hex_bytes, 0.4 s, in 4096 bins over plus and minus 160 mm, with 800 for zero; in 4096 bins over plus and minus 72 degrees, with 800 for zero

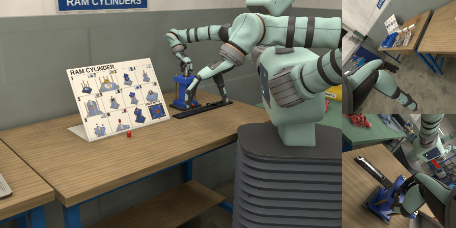R 82 418 1813, 0 100 0, 60 0 -80, 4, tips 14 26 91, 15 49 92, 5 37 55. L 93 267 855, 0 100 0, 96 0 26, 81, tips 13 10 103, 18 -89 104, 3 -90 105. Base. Camera 576, 0 33 94, 100 -1 0

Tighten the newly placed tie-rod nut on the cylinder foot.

80A80A80B7FC7FC4CEE1F7FB7BC8037F8847800800800800800800800800800800000800800800800800800800800800800800800
